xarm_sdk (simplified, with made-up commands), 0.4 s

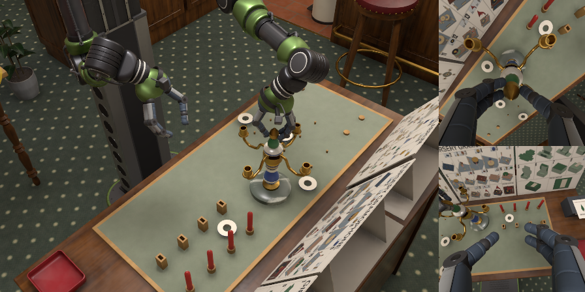R 524 -250 357, 57 0 -82, 0 -100 -1, 42, tips 0 -30 145, 12 29 147, -12 29 147. L 663 -27 261, 0 0 -100, -78 -62 -1, 22, tips 0 21 145, 12 -18 146, -12 -19 146. Base. Camera 1182 -725 1112, -50 48 -72, 72 70 -4
right.set_servo_cartesian([523.8, -250.2, 357.4, -179.6, -35.0, -0.3])
right.set_gripper_position(282)
right.move_thumb(0.0, -30.1, 144.9)
right.move_index(11.5, 28.9, 146.5)
right.move_middle(-11.5, 28.8, 146.5)
left.set_servo_cartesian([662.9, -26.6, 261.5, -179.6, 0.0, -51.4])
left.set_gripper_position(149)
left.move_thumb(0.0, 20.9, 145.1)
left.move_index(11.5, -17.7, 146.2)
left.move_middle(-11.5, -19.0, 146.1)
base.move(0.0, 0.0, 0.0)

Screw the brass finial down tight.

right.set_servo_cartesian([522.8, -249.5, 358.1, -179.6, -35.0, -0.2])
right.set_gripper_position(281)
right.move_thumb(0.0, -30.2, 144.9)
right.move_index(11.5, 28.4, 146.5)
right.move_middle(-11.5, 28.9, 146.5)
left.set_servo_cartesian([661.7, -25.3, 261.9, -179.8, -0.1, 4.9])
left.set_gripper_position(184)
left.move_thumb(0.0, 22.3, 144.9)
left.move_index(11.5, -20.7, 146.2)
left.move_middle(-11.5, -21.4, 146.2)
base.move(0.1, -0.1, 0.0)
